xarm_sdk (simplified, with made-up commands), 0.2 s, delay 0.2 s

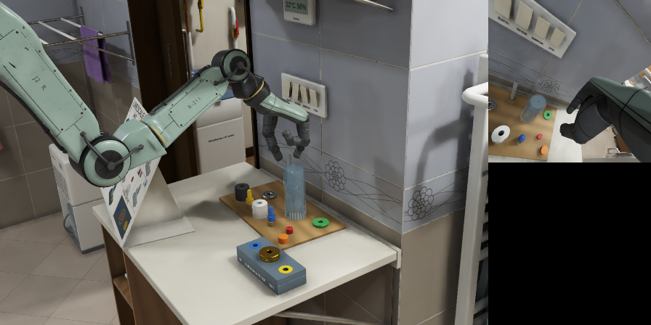R 695 24 225, 0 0 -100, 95 -30 0, 13, tips 19 34 148, 20 79 150, 8 52 90, -13 48 80. Base. Camera 6 -1056 753, 43 81 -39, 87 -49 -7
arm.set_servo_cartesian([695.2, 24.0, 224.5, 179.8, 0.1, 72.7])
arm.set_gripper_position(96)
arm.move_thumb(18.9, 33.5, 148.3)
arm.move_index(20.4, 78.9, 150.4)
arm.move_middle(8.1, 52.4, 89.6)
arm.move_ring(-13.3, 48.2, 79.7)
base.move(0.0, 0.0, 0.0)

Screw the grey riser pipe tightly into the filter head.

arm.set_servo_cartesian([719.2, 71.5, 211.8, 175.3, 4.8, 85.7])
arm.move_thumb(19.0, 33.3, 148.3)
arm.move_index(19.8, 78.4, 149.7)
arm.move_middle(8.0, 52.5, 89.9)
arm.move_ring(-13.3, 48.2, 79.9)
base.move(-0.1, 0.0, 0.0)
